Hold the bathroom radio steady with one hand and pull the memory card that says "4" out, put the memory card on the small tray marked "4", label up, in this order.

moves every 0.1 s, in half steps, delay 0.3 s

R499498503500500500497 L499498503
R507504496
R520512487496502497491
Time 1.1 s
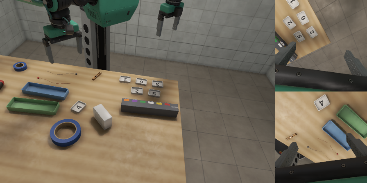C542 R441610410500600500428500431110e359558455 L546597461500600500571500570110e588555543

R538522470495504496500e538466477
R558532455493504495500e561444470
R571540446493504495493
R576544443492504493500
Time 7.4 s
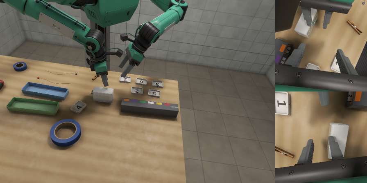C542 R478649421520598504521500402033e384555437 L495638430450585485479505598070e565589522

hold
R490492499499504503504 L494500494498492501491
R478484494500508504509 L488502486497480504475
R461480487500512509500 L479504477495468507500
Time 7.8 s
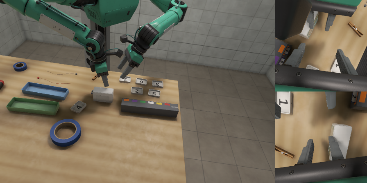C542 R478649422520598505522500402033e384556437 L495638430450585484478505597070e565591521

R448480480499518514506 L474508469495458512485
R441490475498520517500 L471508463492454515500
R438500474498520517505 L473506462492454518487
R442506477499520514500 L475506466492458518500
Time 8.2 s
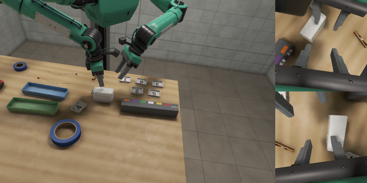C542 R472647419515599503515501401048e381557439 L491639425450583473461506592034e565591521

R451508481498518513500 L478504471493466517495
R463506486497514511500 L482502480496474514500
R475502491498508508500 L489500488497482511500
R487500498499504503500 L495498496
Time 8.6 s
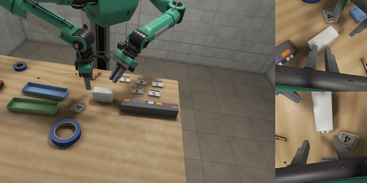C542 R459647413505600501499501400053e375559442 L486641417452575454433503574012e563593521

R496498502498502501503
hold
hold
hold
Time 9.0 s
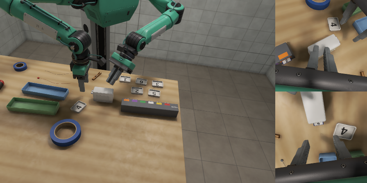C542 R455648412500600500494500400056e373560443 L484642414453571447425500566012e562593520

hold
hold
hold
L500496504
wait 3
R502502504500500500497 L496502497
R504510503 L492506493499498498500
R510518501500500500493 L487512489
R513522502500500500488 L486516487
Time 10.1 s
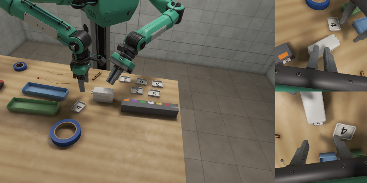C542 R455648412500600499494499400056e373560443 L484642414453571447425500567012e562593520

R514524504 L493520492498500501500
R511522503502502499500 L497518499
R509514504 L499512503
R506508503500500500500 L497508504
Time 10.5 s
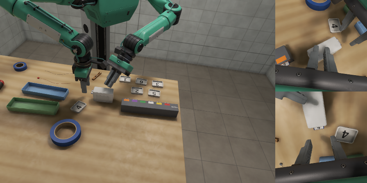C542 R457652411500600500494500400041e377558441 L481645411454571447425501566012e557595518

L499508503
L499508503
hold
hold
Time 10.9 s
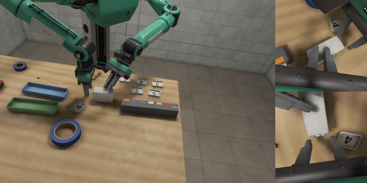C542 R459656412500600500493500400041e381557438 L481648411453570446425501566012e556598518

hold
hold
L502506504
L502510504
L502516504
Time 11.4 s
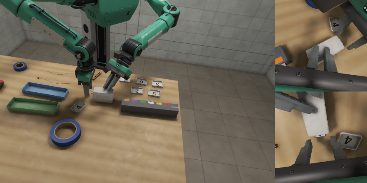C542 R459656412500600500493500400041e381557439 L481649411453570446425501566012e556598518

L502520504
L503524501
hold
L501524502
hold
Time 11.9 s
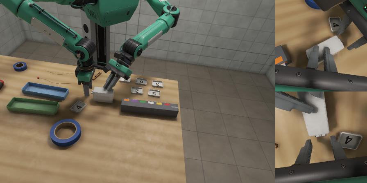C542 R459656412500600500493500400041e381557438 L481649411453569445425501566012e557598518

hold
R509498500500500500491 L502526504
R515498499500500500487 L502528504
R515498499 L504530503
R511498499
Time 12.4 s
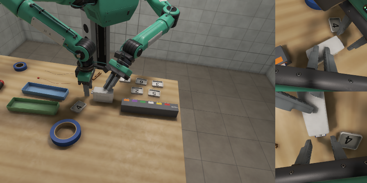C542 R459656412500600500493500400041e381557438 L481649411452569445425501566012e556599519

R504500500
L501530502
hold
R501498502500500500489
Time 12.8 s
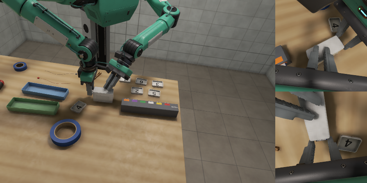C542 R462656411500600500493500400028e385555437 L481649411452568445425501566012e557599519

hold
hold
hold
R500500500500500500493
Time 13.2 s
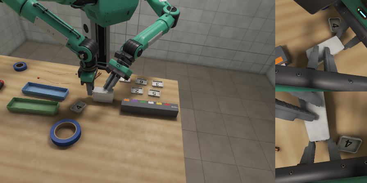C542 R462656411500600500493500400023e385555437 L481649411452568445425501566012e557599519

R498500501500500500504
R494500501
R487498500
R479498502
R476498502
R473498501
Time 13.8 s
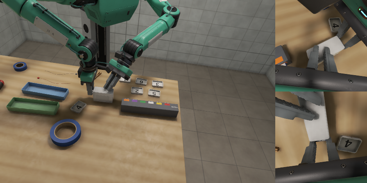C542 R461656411500600500493500400023e384556437 L481649411452568445425501566012e557599519

R476500502
R480500501
hold
hold
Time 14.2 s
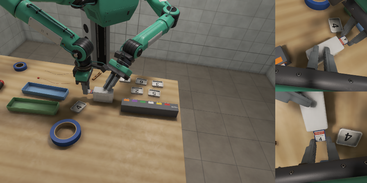C542 R456656412500600500493500400023e378559440 L480649411452568445425501566012e557599519

R500500500
hold
hold
hold
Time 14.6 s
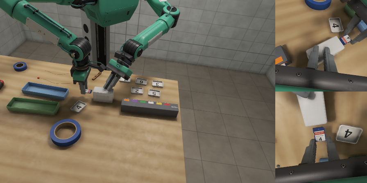C542 R454656412500600500493500400023e376561441 L481649411452568445425501566012e557599519

R502500499
R501502497
hold
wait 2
R496498497501502502500 L502522504
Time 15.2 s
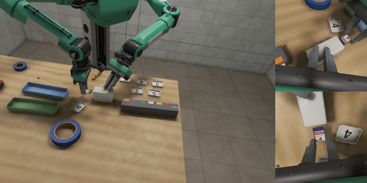C542 R454656412500600500493500400023e376560441 L481649411452568445425501566012e557599519

R491496491502506504500 L502514504
R485494485504510507500 L501504502
R483492482504514512500 L499490503
R481490481505516513500 L501474506
R482490483504516512500 L508458514502500499512
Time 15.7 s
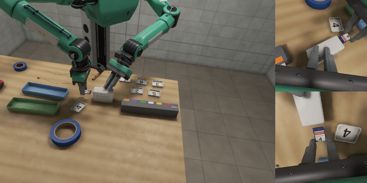C542 R453656411498600501491501400023e376560441 L481649411452569445425501566012e557599519

R484492483502514512500 L523444531
R490496481502514512500 L536434546500500500519
R496500480502516512500 L549438558
R498502479502516512500 L554446562500500500518
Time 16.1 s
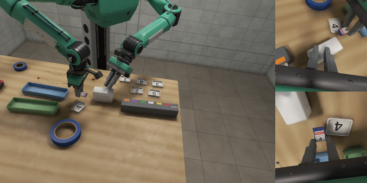C542 R449655405490599506479503402023e381556439 L482643412453571447425500566024e561593520

R500504479503514514500 L555450564
R503506480502514512500 L555450564500500500514
R506506481501512511500 L550454559
R505504484501512511500 L544460551500502500506
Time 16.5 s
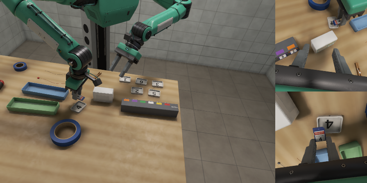C542 R448655401482598509469503405023e387553436 L491632422454570446425501566060e573586526

R503504489500508509500 L533470539
R503502494498506505500 L521480527
R501500497 L510490515
hold
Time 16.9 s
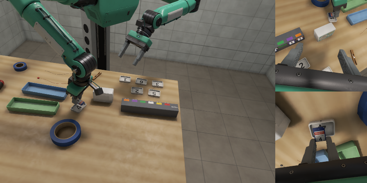C542 R449656396474596513459501409023e398552433 L502622434454570446425501566080e586580536

hold
L499498503
hold
hold
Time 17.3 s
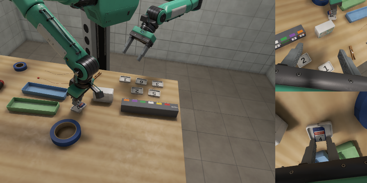C542 R449657395472595513457500410023e400551432 L505619437454570446425501566080e589579539

R500496504
hold
hold
hold
R490504507
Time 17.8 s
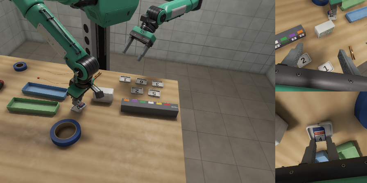C542 R449657395472595513457500410023e400551432 L505619437453570446425501566080e589579539

R485514510
R487518509502500499500
R491518505
R497514504
R499510503
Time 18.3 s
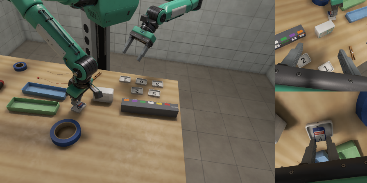C542 R447658396472595513457500410023e399552432 L505619437453570446425501566080e589579539

hold
hold
hold
R502498504500500500510
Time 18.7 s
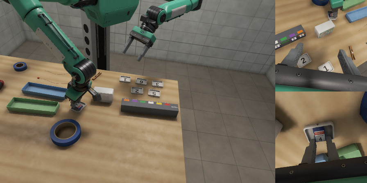C542 R446662396472595514457501410023e399554432 L505619437453570446425501566080e589579539

R502498504500500500506
R499494503
R499480503
R499462503
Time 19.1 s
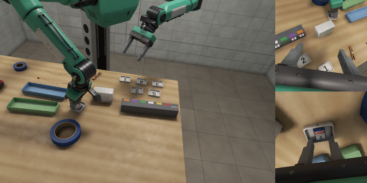C542 R446662396472595514457501410033e399554432 L505619437453570446425501566080e589579539

R505436504499498498500
R511420508499496494510
R527434517498492488500
R541460526498486479517
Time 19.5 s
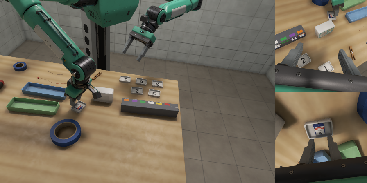C542 R446657396473595514457501410029e398552433 L505619437453570446425501566080e589579539

R551482527496482475500
R551494527495482473509
R551498527495482473500
R551498527495482473509
